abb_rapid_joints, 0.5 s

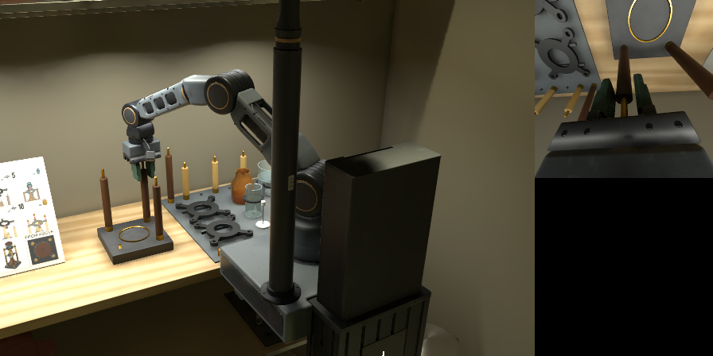R joints -25 46 70 0 64 -159, 573 245 192, 0 0 -100, -8 100 0, 30. Torso joints 588. Base. Camera -929 735 880, 78 -47 -41, -51 -86 2
MoveAbsJ [-25.5,45.9,69.9,0.0,64.1,-159.1], vmax, fine, tool0;
g_MoveTo 30.2;
Set_torso [587.9];
Set_base [0.0,0.0,0.0];

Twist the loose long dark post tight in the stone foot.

MoveAbsJ [-25.4,45.9,69.9,0.0,64.0,-164.6], vmax, fine, tool0;
g_MoveTo 14.2;
